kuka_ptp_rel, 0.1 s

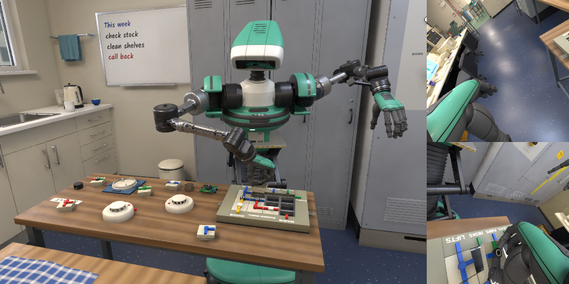R joints 88 39 -89 93 119 -69 -72, 448 -42 868, -1 4 -100, -45 89 4, 7, tips 17 30 107, 18 59 109, 6 45 63, -10 43 56, -22 41 51. L joints 67 123 -48 133 99 -53 20, 374 401 1035, 0 1 -100, -100 1 0, 96, tips 15 12 123, 21 -106 124, 4 -106 125, -13 -107 122, -28 -104 102. Torso joints 220. Base. Camera 1335 -193 1287, -96 -1 -28, 0 100 -3

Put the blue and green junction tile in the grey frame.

R: PTP_REL {A1 -0.18, A2 -0.24, A3 -0.11, A4 -0.14, A5 -0.17, A6 -0.30, A7 -0.50}
R: GRIP(0.0)
